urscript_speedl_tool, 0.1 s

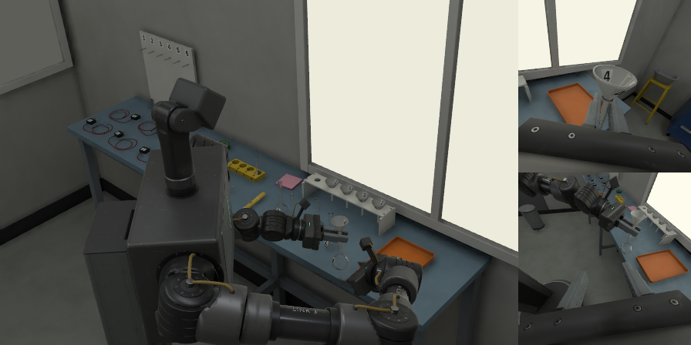R 165 1183 1331, -38 55 74, 78 -24 58, 60. L 166 1245 1559, 97 22 -4, -4 0 -100, 13. Camera 1444, -4 54 84, 100 7 0

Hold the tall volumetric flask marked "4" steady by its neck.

speedl(in_tool([-0.068, 0.000, 0.080, -0.38, 0.48, 0.35]), a=5) # right
rq_move(115) # right
speedl(in_tool([0.006, 0.126, 0.010, -0.30, 0.00, 0.07]), a=5) # left
rq_move(236) # left
